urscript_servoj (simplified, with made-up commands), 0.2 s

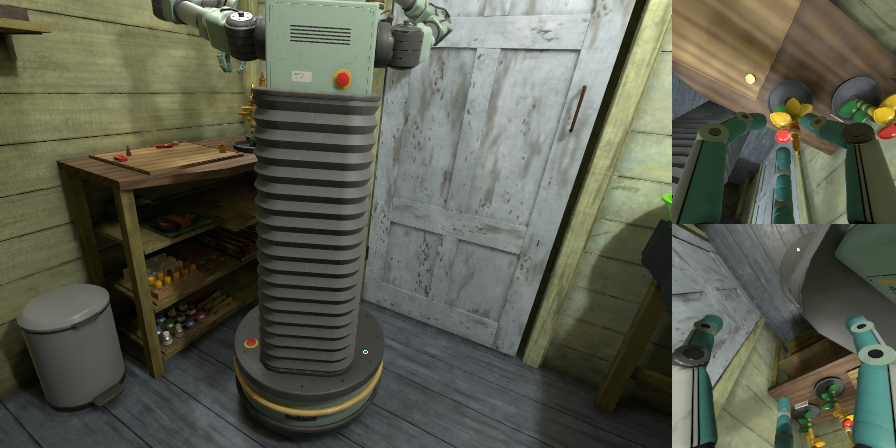R joints 103 27 -49 140 -98 139 162, 238 -138 1171, 0 0 -100, 0 100 0, 142, tips 0 -82 147, 71 41 147, -71 41 147. L joints 118 58 -103 89 -120 126 17, 487 401 1126, 0 0 -100, 85 52 0, 46, tips 0 31 147, 27 -16 147, -27 -16 146. Torso joints 382. Base. Camera -1017 -82 1117, 92 1 -39, 4 -100 6
right: servoj([1.7990, 0.4720, -0.8524, 2.4371, -1.7022, 2.4186, 2.8235])
right: rq_move(0)
right: set_thumb([0.000, -0.082, 0.147])
right: set_index([0.071, 0.041, 0.147])
right: set_middle([-0.071, 0.041, 0.147])
left: servoj([2.0677, 1.0203, -1.8032, 1.5590, -2.1003, 2.2008, 0.3015])
left: rq_move(172)
left: set_thumb([0.000, 0.031, 0.147])
left: set_index([0.027, -0.016, 0.147])
left: set_middle([-0.027, -0.016, 0.146])
set_torso([0.382])
set_base([0.000, 0.000, 0.0000])

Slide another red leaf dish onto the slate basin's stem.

right: servoj([1.7990, 0.4739, -0.8546, 2.4358, -1.7041, 2.4190, 2.8198])
left: servoj([2.0542, 1.1571, -1.8148, 1.5719, -2.1663, 2.2084, 0.4789])
left: set_index([0.027, -0.015, 0.147])
set_base([0.000, 0.000, 0.0002])
